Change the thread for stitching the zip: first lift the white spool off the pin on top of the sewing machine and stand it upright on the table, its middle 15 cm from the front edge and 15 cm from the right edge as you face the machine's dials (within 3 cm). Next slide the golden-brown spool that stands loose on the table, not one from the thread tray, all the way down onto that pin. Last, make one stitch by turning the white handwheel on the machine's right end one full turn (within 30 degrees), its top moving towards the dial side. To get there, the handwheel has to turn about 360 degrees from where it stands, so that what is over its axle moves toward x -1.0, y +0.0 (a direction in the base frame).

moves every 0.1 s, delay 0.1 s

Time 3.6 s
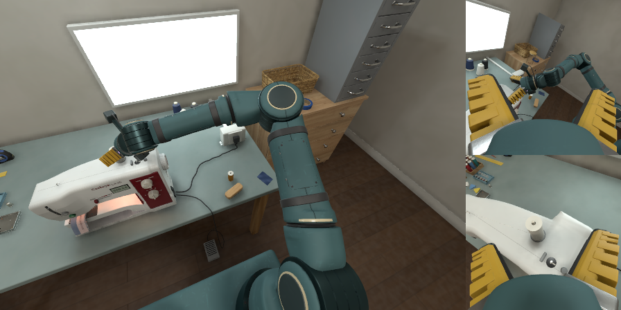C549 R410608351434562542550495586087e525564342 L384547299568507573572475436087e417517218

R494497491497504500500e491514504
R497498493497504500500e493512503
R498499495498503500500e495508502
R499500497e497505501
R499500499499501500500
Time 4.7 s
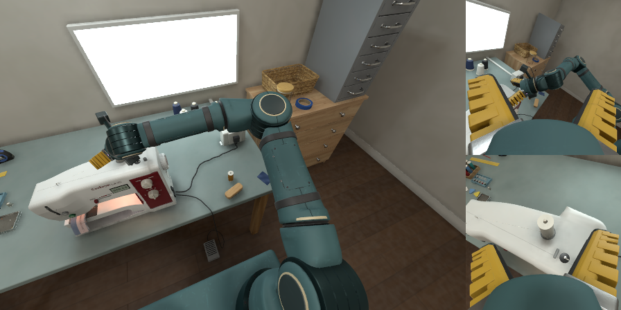C549 R408607347437565543557500582087e521572344 L384547299568507573572475436087e417517218

R492510508
R488514511500500500473
R485517512
R485517513500500500493
R488514511
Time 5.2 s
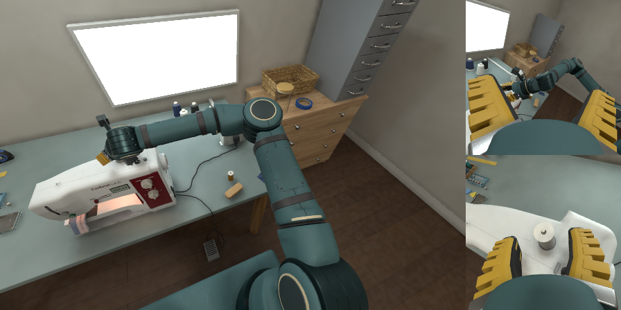C549 R402613352437565543557500582055e516576344 L384547299568507573572475436087e417517218

R492511508
R495506504
hold
hold
R500500500500500500460
R500500500500500500460
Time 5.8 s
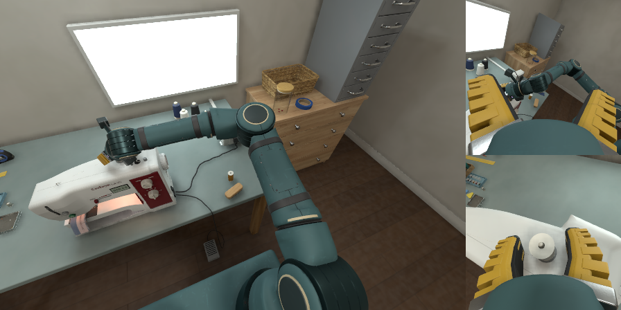C549 R399617355437565543557500582054e513579344 L384547299568507573572475436087e417517218

R500500500500500500460
R500500500500500500460
R500500500500500500475
hold
hold
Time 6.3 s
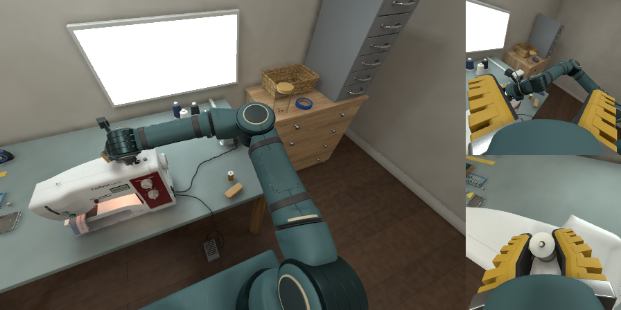C549 R398617355437565543557500582024e513579344 L384547299568507573572475436087e417517218

hold
R500493500
R500485500e501495499
R500477500
R500476500
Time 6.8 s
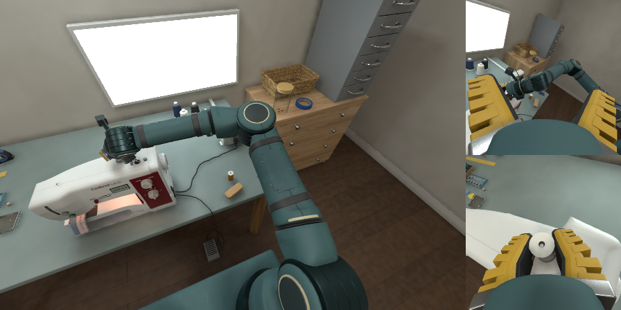C549 R399614354437565543557500582023e513578344 L384547299568507573572475436087e417517218

R500474500
R500474500
R500473500
R503473501
R517476505500502500500e516489500
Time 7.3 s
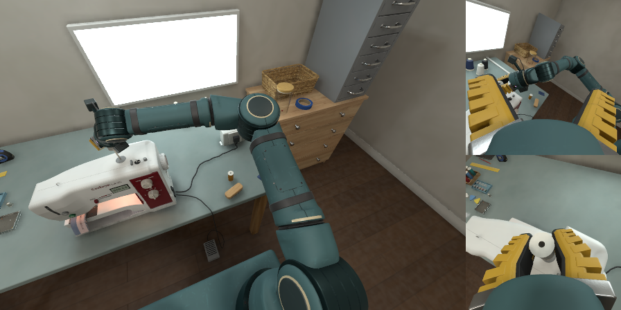C549 R399601355437565543557500582023e513571342 L384547299568507573572475436087e417517218

R533482511500504500500
R546492516500505500500
R552502517500506500500
R553510517500508500500e548498502
R552512517500508500500e546500500
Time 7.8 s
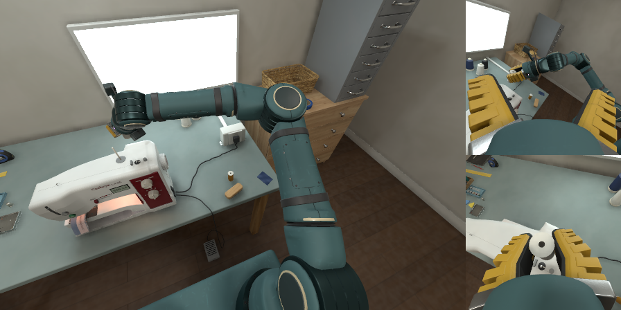C549 R416594360440565547562500578023e530565343 L384547299568507573572475436087e417517218

R552516518500509500500e544501498
R551517518500509500500e542501496
R549521517500509499500e539503495
R548523517500510499500e537505494
R547527517500511500500e534507494
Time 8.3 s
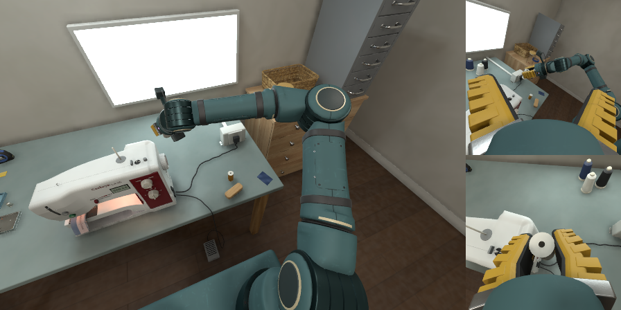C549 R443602370448564556574500567023e553566342 L384547299568507573572475436087e417517218

R546529516500510500500e531512495
R544532515500510500500
R542534515500510500500
R541536515500511499500
R541538515500511499500e524521496
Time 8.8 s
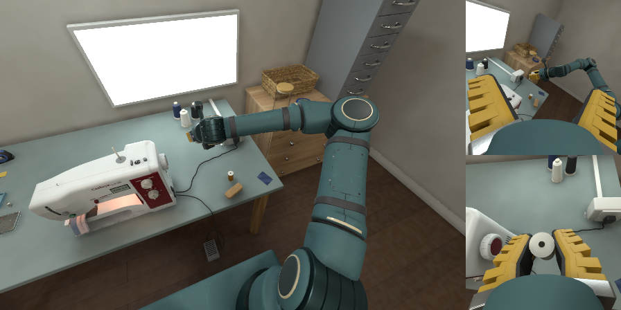C549 R467618378460564565585500553023e570572339 L384547299568507573572475436087e417517218

R539539515500510500500e523524496
R539539515500510500500e523525495
R539539514500510500500e522526494
R539539514500510500500e521525493
R538539514500509500500e517526493
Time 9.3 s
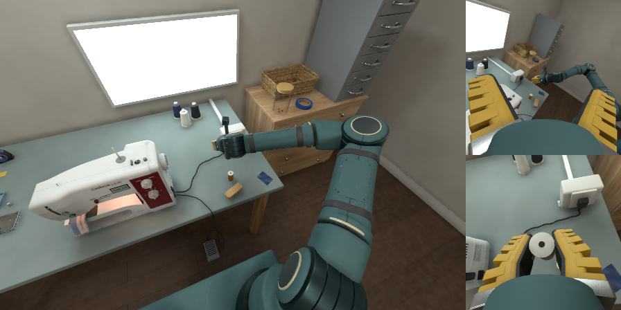C549 R488638386473565571593500536023e582584336 L384547299568507573572475436087e417517218

R537541514500509500500e516528493
R534542512500508500500e514529493
R532543511500507500500e512530493
R527542509500506500500e510531493 Le500501499
R521537508500505500500e507528494
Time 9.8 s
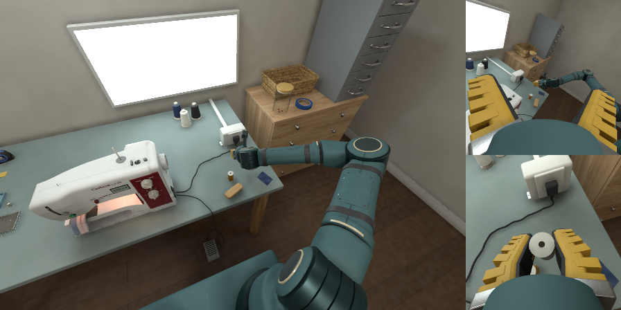C549 R507661393484565574598500521023e590599333 L384547299568507573572475436087e417517218

R514529505
R507519503
R503510501
R501503500
hold
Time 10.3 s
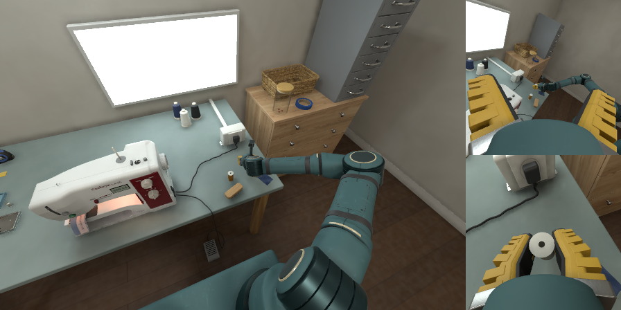C549 R514674396487565575599500517023e592609331 L384547299568507573572475436087e417517218

hold
R500507500
R499516499
R499526499
R500530499
R501527500
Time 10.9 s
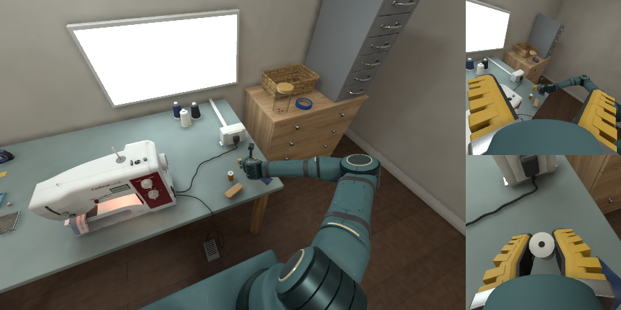C549 R514680396487565575599500517023e591614331 L384547299568507573572475436087e417517218

R500520500
R500513500
R500508499500500500530
hold
R500502500
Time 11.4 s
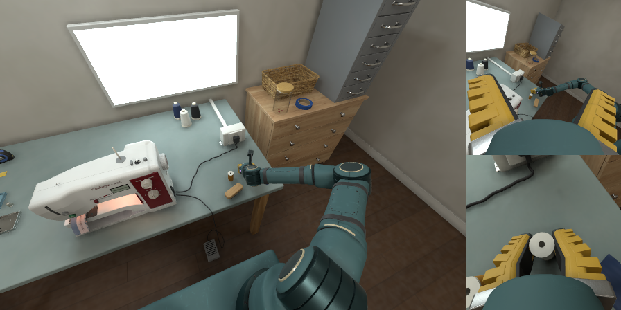C549 R514690396487565575599500517023e590621330 L384547299568507573572475436087e417517218

hold
hold
hold
hold
hold
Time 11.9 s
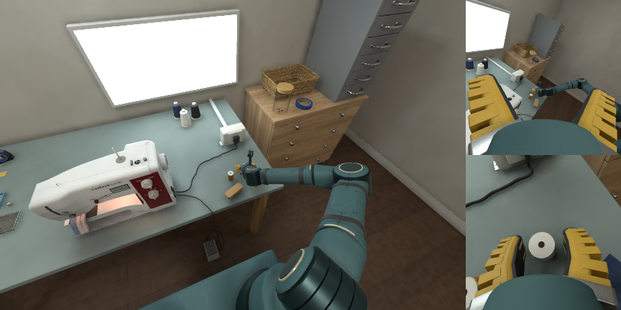C549 R514690396487565575599500517050e590621330 L384547299568507573572475436087e417517218

R501494495
R502488489
R502480481
R499475474499499499503
R487477467497498499500
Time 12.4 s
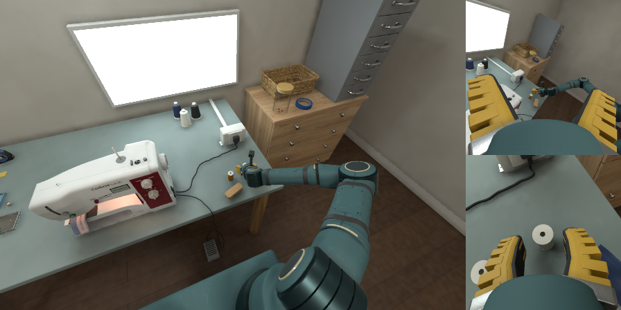C549 R514684390487565575599500517050e593618329 L384547299568507573572475436087e417517218

R475483464496497499506
R468489466496496499500
R468495473496497499500
R475499481497498500500e485509509
R483500487
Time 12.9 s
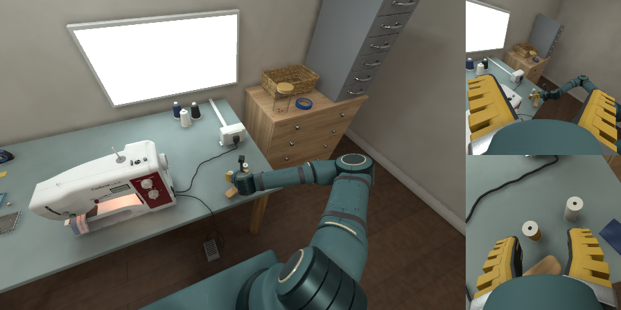C549 R501677374484570570598500522057e589614332 L384547299568507573572475436087e417517218

R492500494
hold
hold
R500501500
R500501500
R499504503
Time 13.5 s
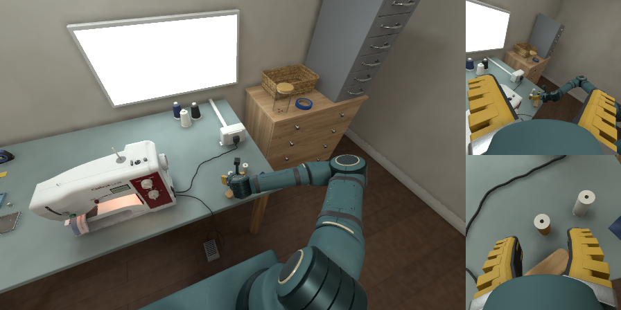C549 R498678371484570569597500523057e586616334 L384547299568507573572475436087e417517218

R498508508
R497514514
R496518518
R495519519
R495519518
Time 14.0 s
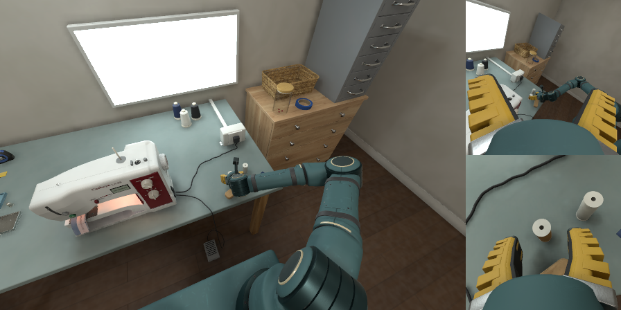C549 R497683377484570570597500523057e584619335 L384547299568507573572475436087e417517218

R496515515
R497510510
R498505505
hold
hold
